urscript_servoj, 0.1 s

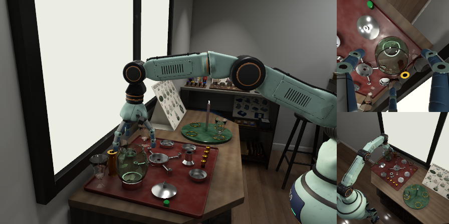R joints -9 55 40 -1 77 1, 686 112 186, 6 0 -100, 99 15 6, 136, tips 0 -76 147, 66 38 147, -66 38 147. Torso joints 315. Base. Camera 356 852 562, 25 -92 -31, -96 -27 4
servoj([-0.1643, 0.9666, 0.6929, -0.0190, 1.3454, 0.0161])
rq_move(11)
set_thumb([0.000, -0.076, 0.147])
set_index([0.066, 0.038, 0.147])
set_middle([-0.066, 0.038, 0.147])
set_torso([0.315])
set_base([0.000, 0.000, 0.0000])

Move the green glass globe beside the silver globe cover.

servoj([-0.1643, 0.9654, 0.7067, -0.0188, 1.3330, 0.0164])
rq_move(12)
set_index([0.065, 0.038, 0.147])
